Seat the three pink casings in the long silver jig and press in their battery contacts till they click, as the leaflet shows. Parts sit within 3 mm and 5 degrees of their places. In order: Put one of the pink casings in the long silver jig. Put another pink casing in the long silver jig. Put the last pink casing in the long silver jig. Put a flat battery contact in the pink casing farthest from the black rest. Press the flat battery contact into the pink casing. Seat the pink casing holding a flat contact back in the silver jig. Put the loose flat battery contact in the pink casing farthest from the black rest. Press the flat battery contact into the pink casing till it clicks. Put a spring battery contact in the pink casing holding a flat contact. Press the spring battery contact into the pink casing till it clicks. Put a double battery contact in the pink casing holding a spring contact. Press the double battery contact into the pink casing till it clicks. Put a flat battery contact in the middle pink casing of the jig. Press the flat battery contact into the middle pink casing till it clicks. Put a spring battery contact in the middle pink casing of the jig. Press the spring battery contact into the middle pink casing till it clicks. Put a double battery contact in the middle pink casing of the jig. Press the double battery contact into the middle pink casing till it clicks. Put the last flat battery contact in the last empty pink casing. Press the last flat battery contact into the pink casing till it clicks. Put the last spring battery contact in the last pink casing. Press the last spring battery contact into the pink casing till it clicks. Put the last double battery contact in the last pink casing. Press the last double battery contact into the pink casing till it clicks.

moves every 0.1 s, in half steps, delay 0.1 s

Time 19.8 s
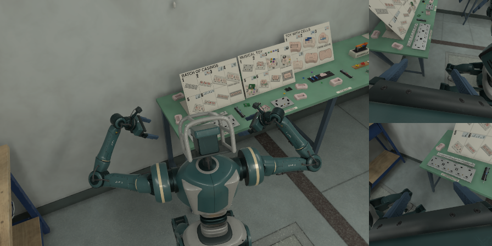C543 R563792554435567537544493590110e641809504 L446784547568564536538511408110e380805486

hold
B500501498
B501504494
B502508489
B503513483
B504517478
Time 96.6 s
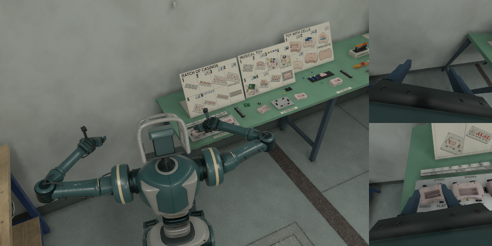C543 R504835603462568562585499553063e589795529 L357818567496556583600500505093e335778451

hold
hold
hold
R494514506
R491528512
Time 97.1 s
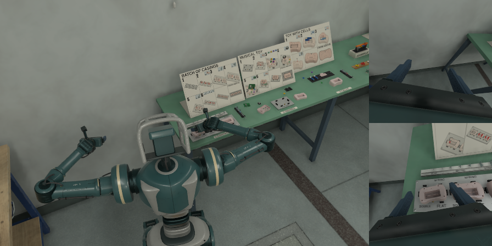C543 R504835604462568563585498553092e588795529 L357818567496556583600500505093e335778451

R493536511498498501500
R496536509
R498530504
R498522501
R500512500
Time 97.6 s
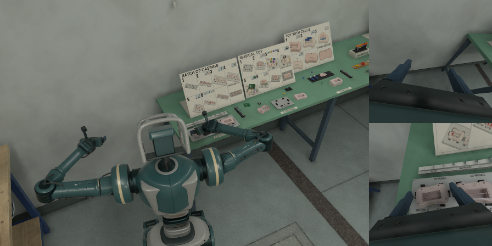C543 R502844606461569562584499554092e587798531 L357818567496556583600500505093e335778451

hold
hold
hold
R500500500500500500487
hold
hold
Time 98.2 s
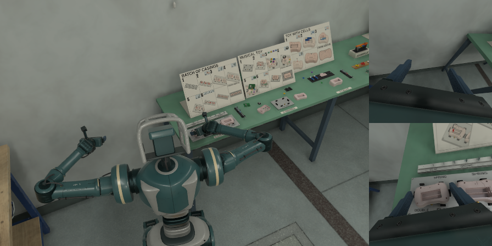C543 R502845606461568562584499554085e587798531 L357818567496556583600500505093e335778451

hold
R500494500501502502500
R500484500503502501493
R500482500503504501504
R499490503506506501500
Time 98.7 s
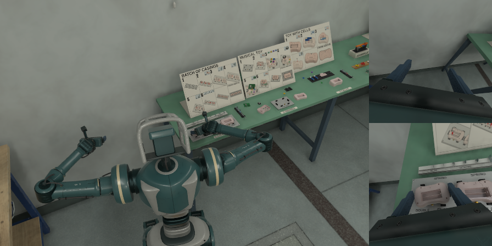C543 R502843606462568563585499553084e587798531 L357818567496556583600500505093e335778451

R499498503507508503500
R500502500508508505500
R500500500508508505500
R498500501507508503500
R498500501507508503500
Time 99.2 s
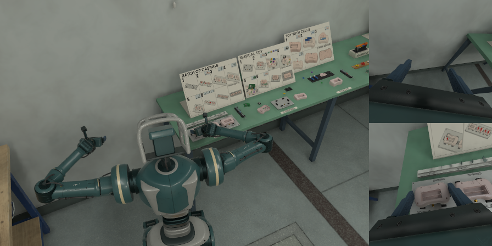C543 R502842606465562571589499545084e587800531 L357818567496556583600500505093e335778451

R500500500507508503500
R500500500505506504500
hold
hold
hold
R500508500
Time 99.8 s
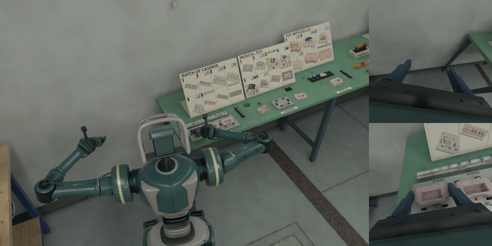C543 R502842607467558574591499541084e587801531 L357818567496556583600500505093e335778451

R501514502
R501516502
R500512500
R500508500499502498500
hold
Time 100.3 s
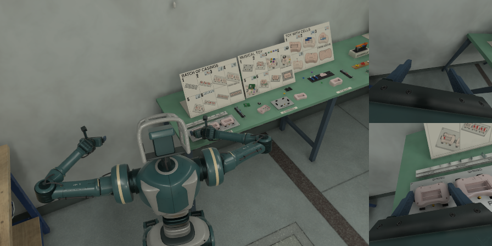C543 R502845607467558574591499541084e586802531 L357818567496556583600500505093e335778451

hold
R500500500498500501510
R500500500498500501508
hold
hold
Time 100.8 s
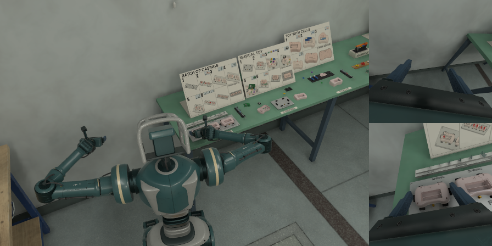C543 R502845607467559574591500541092e586802531 L357818567496556583600500505093e335778451

R500496500
R500480500e503484501
R496466498
R471468487
R445480476
R429490469
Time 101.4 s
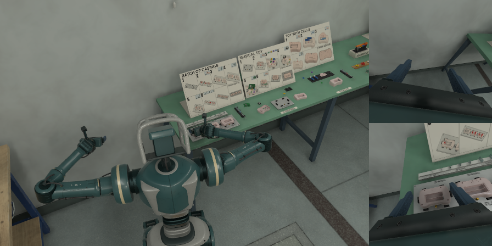C543 R500840605467559574591500541092e585800533 L357818567496556583600500505093e335778451

R426498468
R442502475
R462502484
R481500493
hold
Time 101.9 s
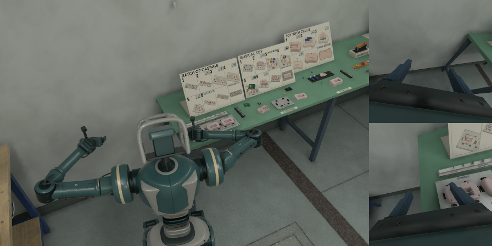C543 R484839599467559574591500541092e576804544 L357818567496556583600500505093e335778451

hold
hold
R521498508497500499460 L520502506500506500460
R546498516494500499460 L546506514500512500460
R569498528489500497460e545468458 L573510518500516500460
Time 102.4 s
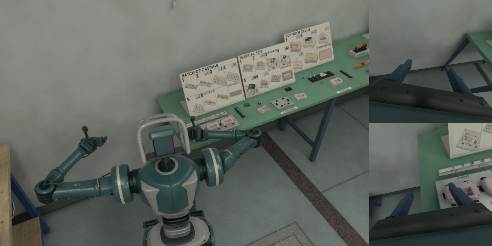C543 R488839600468561573591500541079e578803541 L362818569500556583600500500082e333783453

R585498534486500497460 L589514522500520500460e491644562
R590496536486500497460 L597514527500524500460e508642580
R586498532486502497461 L602512528500524500460e519614587
R563506525491502496500 L606514526500524500460
R537512514494500499500 L604512527500526500466
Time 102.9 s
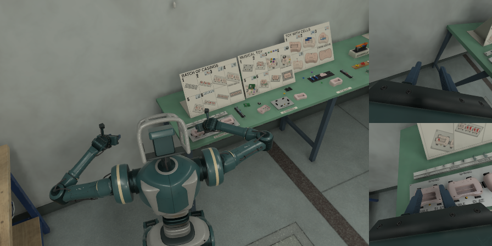C543 R509839608470570565592502540034e588796530 L388821575517556581598500479037e336817474

L601512526500526500500
R503504501 L603512525500524500500
R500502500 L603514525501524497500
L601514526501524497500
L602512524500524500500
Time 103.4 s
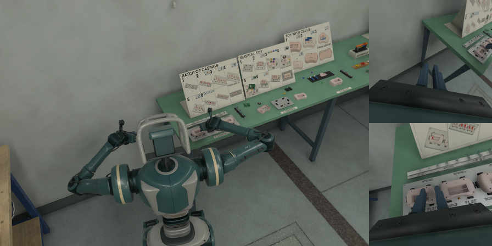C543 R511840609470571564592502540022e588796529 L417825582536555575590499457012e348829496

L602512524500524500500
L600512525500524500500
L600512525500526500500
L602512524502526499500
L601512522502524499500
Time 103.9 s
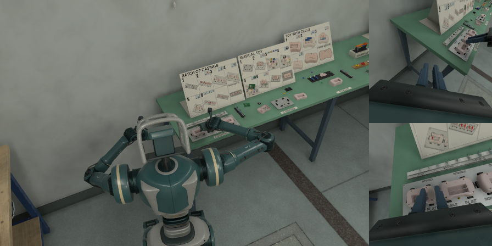C543 R511840609470571564592502540022e588796529 L442828588551556565579500438012e360833511

L599512523500524500500
L599512523500524500500
L600512525502524499500
L599512523501524497500
L599512523499524498500
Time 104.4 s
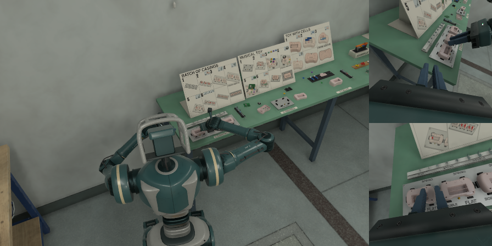C543 R511840609470571564592502540022e588796529 L473831595567555550560500420012e382833527

L596514525500522500500
L587522526502518499500
L575528526502512499500
L554528523500506500500
L532522518
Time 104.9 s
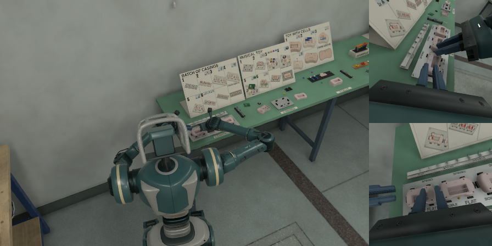C543 R511840609470571564592502540022e588796529 L495837601573555540548500412012e397830534

L511512510
hold
L498502501
hold
L502502499
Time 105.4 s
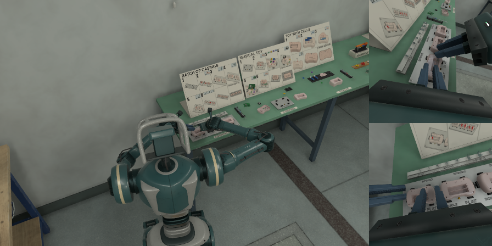C543 R511840609470571564592503540022e588796529 L497839603573555540548500412012e401830534

L505512492
L508522486498500501500
L505524490
L502518496
L500510500
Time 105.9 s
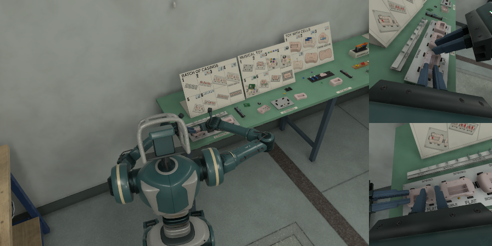C543 R511840609470571564592503540022e588796529 L499843601573556540548500412012e402832533

hold
hold
R500508500
R501514502
R501514502
R500510500
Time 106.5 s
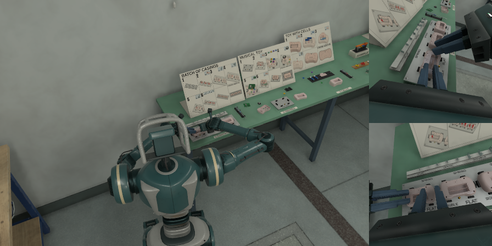C543 R511842609470571564592503540022e588797529 L499843601573555540548500412012e402833533

R500508500
R500506500
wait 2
R500502500
R500504500
R502504499
R502504496
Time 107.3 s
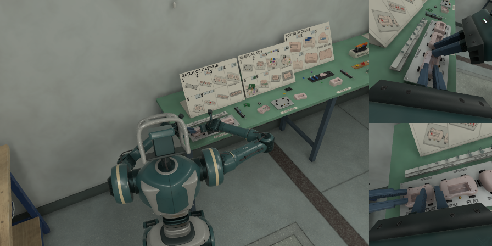C543 R511843609470570564592502540022e588797529 L499843601573555540548500412012e402833533

hold
R502504496
R503504493
R503504493
R503506493
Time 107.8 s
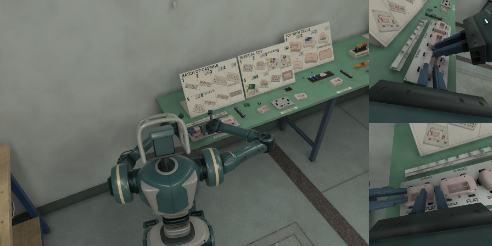C543 R512843608470570565592502540022e589797528 L499843601573555540548500412012e402833533

R504504495
hold
hold
R501506497
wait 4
R502504496
